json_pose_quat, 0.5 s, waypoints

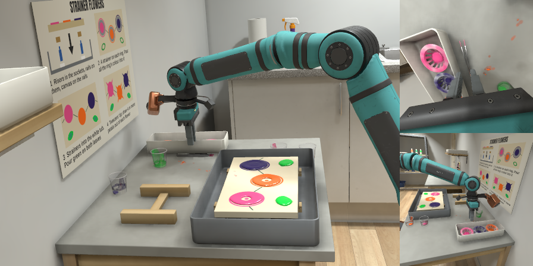R 738 -481 61, -2 -12 -99, 15 98 -12, 20. Camera 543 1062 550, 10 -95 -29, -99 -8 -8
{"arm": {"position": [0.738, -0.481, 0.061], "rotation": [0.003, -0.074, -0.996, 0.058], "gripper": 0.020}}

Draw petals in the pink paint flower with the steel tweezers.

{"arm": {"position": [0.739, -0.482, 0.047]}}
